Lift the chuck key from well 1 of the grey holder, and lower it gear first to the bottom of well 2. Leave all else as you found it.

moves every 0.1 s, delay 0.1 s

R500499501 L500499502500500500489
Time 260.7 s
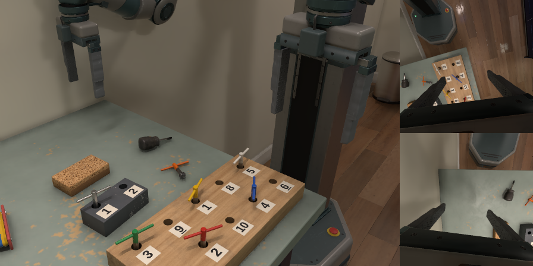C530 R424597478500600500568500427128e465556548 L545575392500600500568500427128e630503390

L494500501499500501500
L484501501498500502488
L467504500497500503500
L451506500497500503489
L438507499496500504500
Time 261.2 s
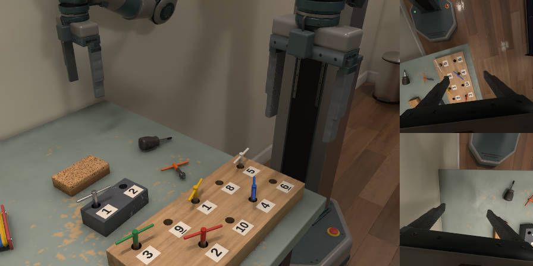C530 R424597478500600500568500427128e464556548 L539576391498600498568500427095e627505389

L433508499496501505489
L431508499495501505500
R501499502 L431508499495500505488
L431508499494500506500
L431508499494500506489e443508511
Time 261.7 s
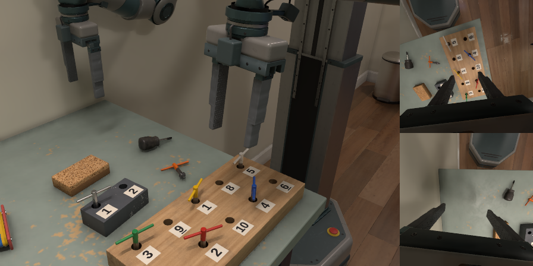C530 R424597478500600500568500427128e465556548 L506581390491599492568500427072e598513391

L431509499494501506500
L431509498494501506489
L432511498494500506500
L432513498494500507489
L434517499495500506500
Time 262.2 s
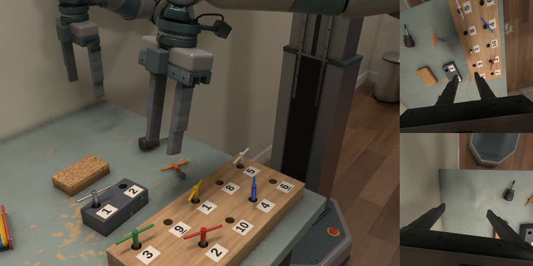C530 R424597478500600500568500427128e465556548 L476586388483597485567500426039e573516398

L435521498495501506500
L442524498495500506500
L451526499495500505500
L465525499495500505500
L477522499e475505522
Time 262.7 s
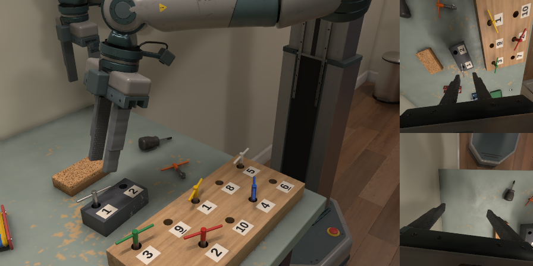C530 R424597479500600500568500427128e465556548 L452596388477595479567500426039e552519411

L489515499
L496507499
hold
hold
hold
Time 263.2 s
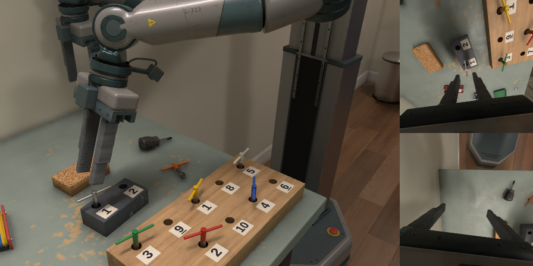C530 R424597479500600500568500427128e465556549 L449600387475594477567500426039e549520414

hold
hold
L502498501
L503498502
hold
L502498501
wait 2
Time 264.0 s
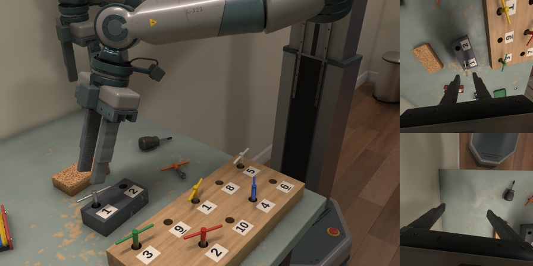C530 R424597479500600500568500427128e465556549 L449600387475594477567500426039e550520414

L501500501
L501505500
L501512500
L501519500499501501500
L500524500
L501525500
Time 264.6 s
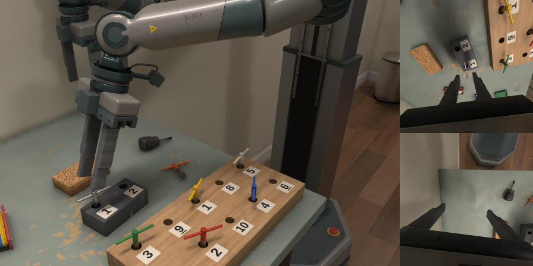C530 R424597479500600500568500427128e465556549 L449605387475594477567500425039e549523416

L501523501
L501517501
L502512500
L502506500
L502503501
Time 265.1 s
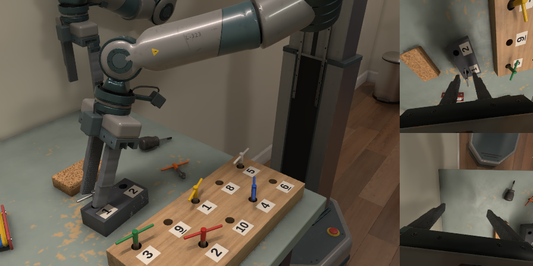C530 R424597479500600500568500427128e465556549 L449613387474594477566500425039e547526420

hold
L501499501500500500461
L501498501
hold
hold
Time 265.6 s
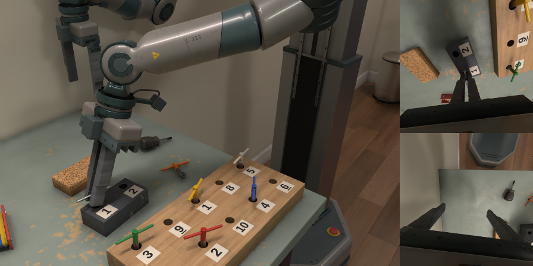C530 R424597479500600500568500427128e465556549 L449615387474594477566500425008e546526420

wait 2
L502494501
L502488501
L502480501
L502474502
L506472508e509490486
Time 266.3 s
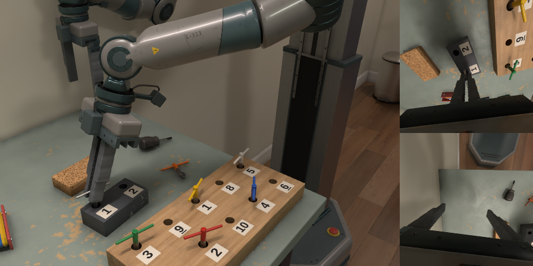C530 R424597479500600500568500427128e465556549 L449611387474594476566499425008e547525419

L512473516
L518480524
L521488529
L522496529
L519501526
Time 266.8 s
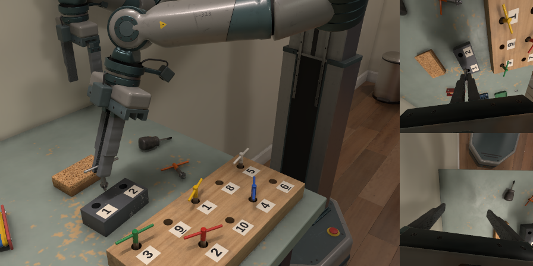C530 R424597479500600500568500427128e465556549 L454602395474594476567500425008e557524411

L514505520
L510508513
L505505507
L503502504
hold
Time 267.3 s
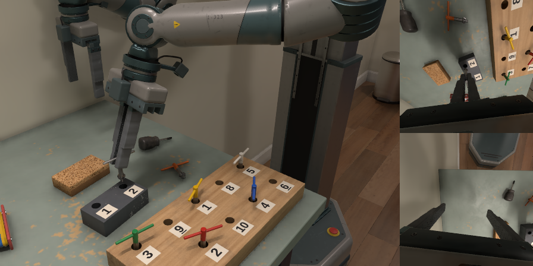C530 R424597479500600500568500427128e465556548 L459604402474594477566500425008e560527411

hold
hold
L501502500
L500506500
L500510500
L501512500
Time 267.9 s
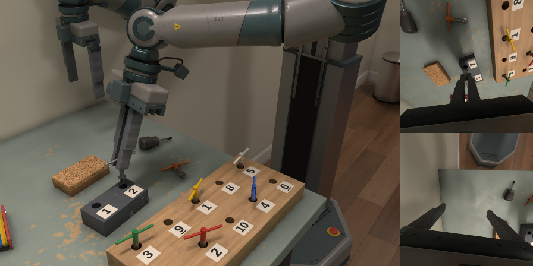C530 R424597479500600500568500427128e465556548 L459605402474594477567500425008e560528411

L501514500
L501514500
L501513501e495503506
L501512501
L501510501
